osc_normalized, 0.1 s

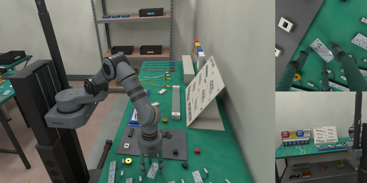R 523 -226 15, 0 0 -100, 97 -26 0, 63. Base. Camera 599 -778 734, -17 85 -50, 98 16 -7

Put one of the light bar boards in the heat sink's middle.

[0.000, -0.003, -0.001, 0.000, 0.001, 0.014, 0.28, 0.000, 0.000, 0.000]
